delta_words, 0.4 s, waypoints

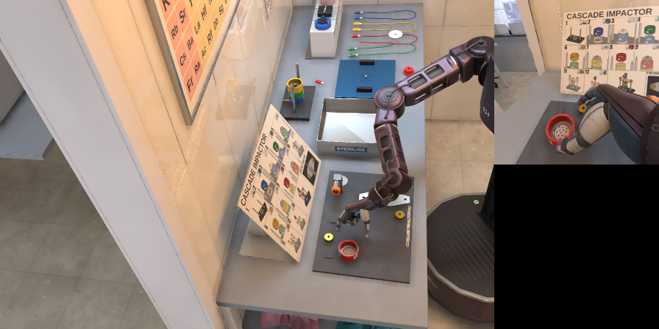R 107 1321 907, -28 75 -61, -91 0 42, 48, tips 12 -2 104, 13 80 105, 6 37 62, -8 34 55, -18 33 50. Base. Camera 2142, -11 73 67, 99 15 0

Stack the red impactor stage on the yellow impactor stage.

R left 12 down 43 near 25 ccw 1 open 1t500500500m500500499r500500500l500500500 B500500500
